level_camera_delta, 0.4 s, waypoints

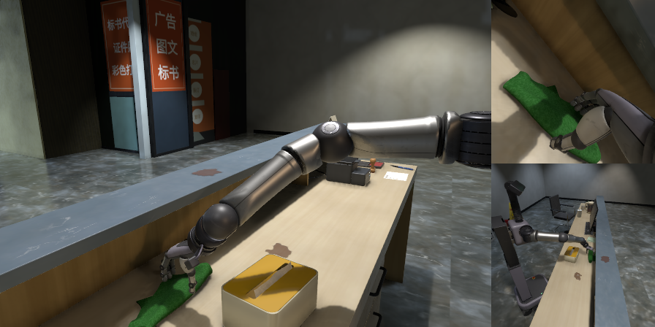R -154 435 661, -7 100 5, -85 -8 52, 63, tips 13 2 105, 18 77 106, 3 77 105, -11 78 102. Camera 481, 0 24 97, 100 1 0

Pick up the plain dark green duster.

R501538500500500500499t500500500i500500500m500499500r500500500
